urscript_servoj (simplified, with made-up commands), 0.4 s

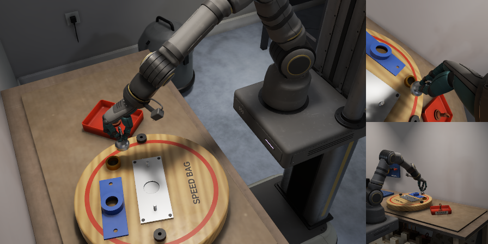R joints 15 22 25 99 -44 34 55, 572 20 1016, 0 -1 -100, 95 -31 0, 3, tips 12 29 105, 18 41 105, 4 47 105. Torso joints 568. Base. Camera 706 725 1752, -28 -65 -70, -91 42 -2
servoj([0.2675, 0.3760, 0.4371, 1.7259, -0.7717, 0.5893, 0.9537])
rq_move(247)
set_thumb([0.012, 0.029, 0.105])
set_index([0.018, 0.041, 0.105])
set_middle([0.004, 0.047, 0.105])
set_torso([0.568])
set_base([0.000, 0.000, 0.0000])

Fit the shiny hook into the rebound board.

servoj([0.0711, 0.3777, 0.4891, 1.7471, -0.8954, 0.6860, 1.1978])
rq_move(255)
set_thumb([0.015, 0.039, 0.101])
set_index([0.018, 0.039, 0.104])
set_middle([0.004, 0.043, 0.104])
set_torso([0.567])
set_base([0.000, 0.000, 0.0004])
